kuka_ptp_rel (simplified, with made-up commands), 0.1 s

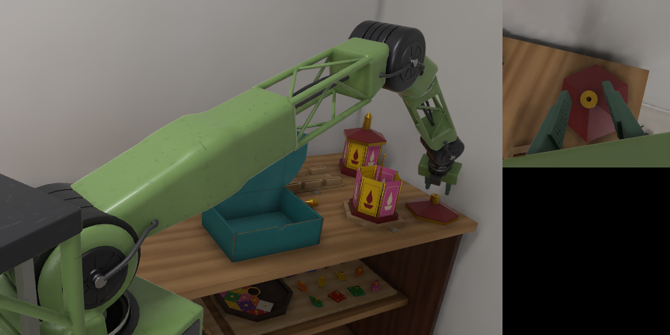R joints 16 69 61 33 15 -43, 1211 -300 81, 61 -3 -79, -5 -100 0, 48. Torso joints 767. Base. Camera -297 -432 681, 82 43 -39, 50 -86 9

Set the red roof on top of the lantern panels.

PTP_REL {A1 0.00, A2 0.21, A3 -0.11, A4 0.19, A5 -0.09, A6 -0.19}
